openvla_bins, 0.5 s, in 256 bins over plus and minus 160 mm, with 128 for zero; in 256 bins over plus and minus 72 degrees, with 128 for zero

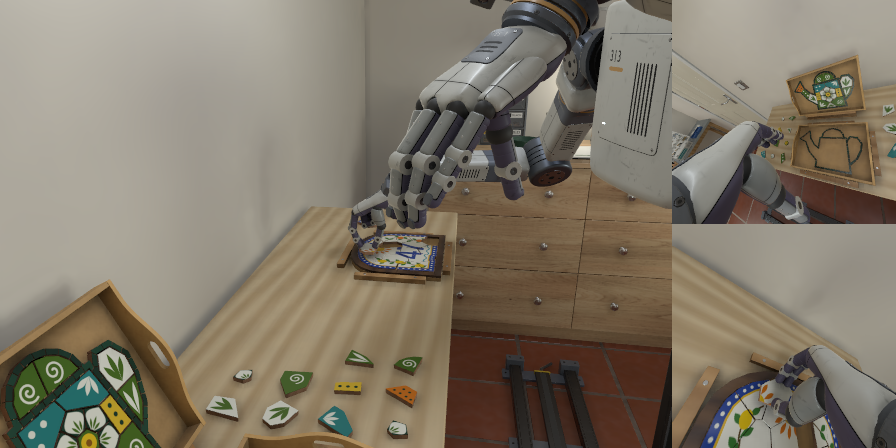R 77 45 1345, 2 95 32, -90 -13 42, 22, tips 14 28 124, 23 63 125, 6 66 125, -10 43 56, -22 42 51. L 105 -23 467, 3 94 33, 91 -16 39, 96, tips 15 12 123, 21 -106 124, 4 -106 125, -13 -107 122, -28 -104 102. Base. Camera 1338, -3 -94 -33

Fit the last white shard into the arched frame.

163 116 167 131 212 157 18 128 128 128 128 128 128 128 128 128 128 128 128 128 128 128 128 128 128 128 128 128 255 128 128 128 128 128 128 128 128 128 128 128 128 128 128 128 128 128 128
